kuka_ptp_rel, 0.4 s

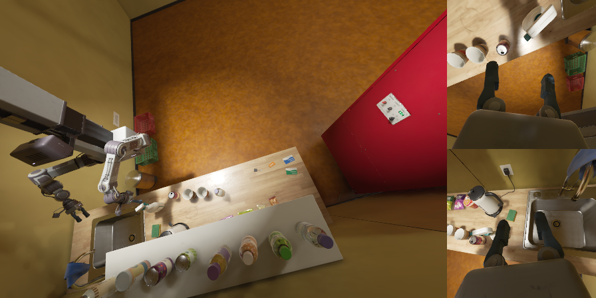R joints 149 55 62 121 56 5 143, 456 -205 454, 80 22 -56, 26 -96 0, 42. L joints 152 0 27 86 28 -65 140, 429 113 391, 2 -2 -100, -63 -78 1, 72. Torso joints 664. Base. Camera 660 842 1308, -38 -7 -92, 26 95 -18

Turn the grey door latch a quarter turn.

SET_base({forward -43.6, left 88.1, turn_left 0.13})
